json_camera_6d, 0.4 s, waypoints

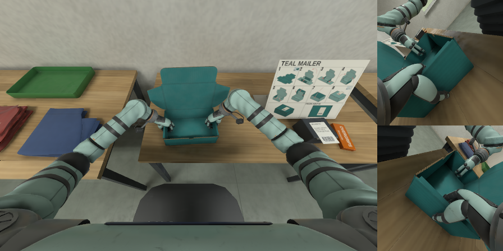R 132 4 660, 16 52 84, -99 9 13, 6, tips 12 32 105, 20 51 103, 3 51 100. L -111 27 671, 5 53 85, -100 5 3, 5, tips 12 -25 104, 18 -42 99, 3 -42 97. Base. Head 0 52. Camera 595, 0 -53 -85
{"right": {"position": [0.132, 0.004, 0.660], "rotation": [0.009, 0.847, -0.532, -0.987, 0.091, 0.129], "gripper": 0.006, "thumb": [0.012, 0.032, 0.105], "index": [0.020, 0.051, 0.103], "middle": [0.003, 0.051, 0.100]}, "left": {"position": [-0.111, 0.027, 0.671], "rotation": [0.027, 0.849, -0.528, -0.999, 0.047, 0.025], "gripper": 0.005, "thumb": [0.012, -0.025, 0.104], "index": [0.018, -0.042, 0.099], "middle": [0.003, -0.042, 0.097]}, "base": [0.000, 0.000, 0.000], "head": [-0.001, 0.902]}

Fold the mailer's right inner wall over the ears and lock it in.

{"right": {"position": [0.128, 0.004, 0.660], "rotation": [0.009, 0.846, -0.533, -0.994, 0.066, 0.088], "gripper": 0.000, "thumb": [0.015, 0.040, 0.100], "index": [0.018, 0.040, 0.098], "middle": [0.004, 0.042, 0.097]}, "left": {"position": [-0.111, 0.029, 0.674], "rotation": [0.030, 0.847, -0.531, -0.998, 0.053, 0.028], "gripper": 0.000, "thumb": [0.014, -0.047, 0.097], "index": [0.018, -0.039, 0.098], "middle": [0.005, -0.032, 0.090]}, "base": [0.000, 0.000, 0.000], "head": [-0.001, 0.902]}
